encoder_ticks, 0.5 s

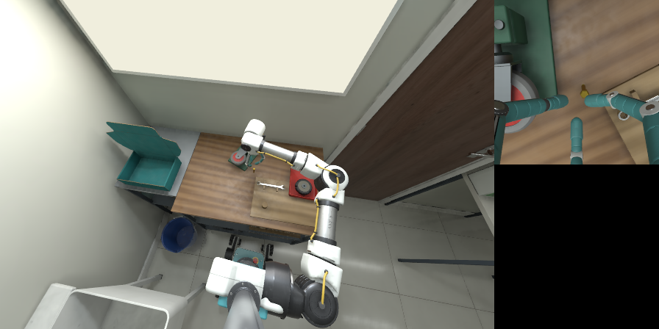R joints 99 11 -88 90 95 -93 -135, 589 91 113, 0 0 -100, -82 -57 0, 24, tips 0 -19 200, 16 9 200, -16 9 199. Torso joints 301. Camera 108 12 968, 47 11 -87, 23 -97 0
3180,2168,1049,3075,3127,991,514,24,0,-19,200,16,9,200,-16,9,199,301

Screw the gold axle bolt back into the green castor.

3158,2189,1038,3105,3110,1003,524,24,0,-19,200,16,9,200,-16,9,200,301
